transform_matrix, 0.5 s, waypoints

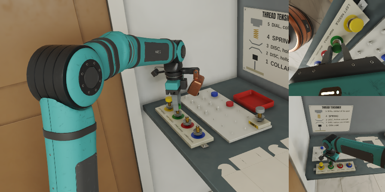R 543 476 65, 0 0 -100, 63 78 0, 29. Camera 163 -444 600, 24 87 -43, 94 -32 -14
matrix: -0.779 0.626 -0.002 0.543 0.626 0.779 -0.002 0.476 0.001 -0.003 -1.000 0.065; gripper: 0.029

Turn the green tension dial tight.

matrix: 0.084 0.996 0.005 0.543 0.996 -0.084 0.001 0.475 0.002 0.004 -1.000 0.064; gripper: 0.019
